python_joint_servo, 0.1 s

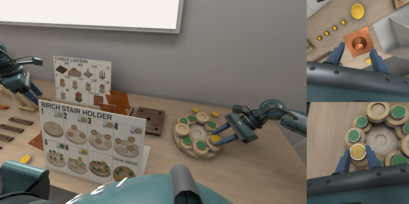R joints 67 60 -81 97 -63 69 -79, 419 -197 105, -18 61 -77, 96 27 -1, 36. L joints 106 89 -98 83 -89 94 -50, 383 584 226, 7 -2 -100, -69 -72 -3, 62. Torso joints 432. Base. Head 12 42. Camera 111 17 547, 72 15 -67, 20 -98 0
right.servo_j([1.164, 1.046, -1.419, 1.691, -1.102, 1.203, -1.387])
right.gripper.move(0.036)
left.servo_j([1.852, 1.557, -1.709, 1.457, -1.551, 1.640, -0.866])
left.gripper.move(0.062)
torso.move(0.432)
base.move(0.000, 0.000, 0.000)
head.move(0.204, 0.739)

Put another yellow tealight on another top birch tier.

right.servo_j([1.168, 1.048, -1.417, 1.693, -1.101, 1.206, -1.383])
right.gripper.move(0.025)
left.servo_j([1.864, 1.700, -1.723, 1.555, -1.592, 1.670, -1.060])
torso.move(0.430)
